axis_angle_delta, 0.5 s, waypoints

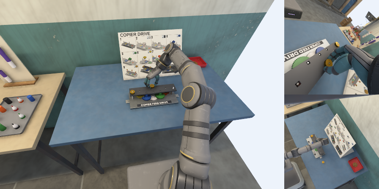R 545 2 75, 0 0 -100, -21 98 0, 24, tips 13 20 105, 20 56 105, 6 57 105. Base. Head -9 47. Camera 19 146 573, 68 -11 -73, -16 -99 0

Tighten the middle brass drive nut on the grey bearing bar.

position: 0.0 0.1 0.1; rotation: 0.00 0.00 -1.00 60.6; gripper: 0.6; thumb: 0.1 1.5 -0.4; index: -0.1 -0.6 -0.2; middle: 0.0 -0.8 -0.2
base: 0.0 0.0 0.0
